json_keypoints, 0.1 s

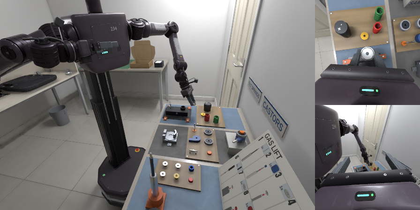R 310 -119 569, -2 100 -7, 97 4 23, 110. L 379 429 107, 43 14 -89, 30 -95 0, 40. Base. Camera 894 -436 658, -62 61 -49, 72 69 -6
{"right": {"points": [312.7, -238.7, 577.3, 247.0, -121.4, 553.8, 373.4, -116.6, 583.8]}, "left": {"points": [328.0, 411.9, 214.4, 388.3, 400.1, 107.1, 370.3, 457.1, 107.4]}, "base": [0.0, 0.0, 0.000]}

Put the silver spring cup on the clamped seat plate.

{"right": {"points": [312.5, -238.8, 577.2, 246.8, -121.4, 553.8, 373.2, -116.7, 583.9]}, "left": {"points": [291.3, 385.2, 223.9, 350.6, 387.3, 116.6, 328.2, 432.0, 116.8]}}
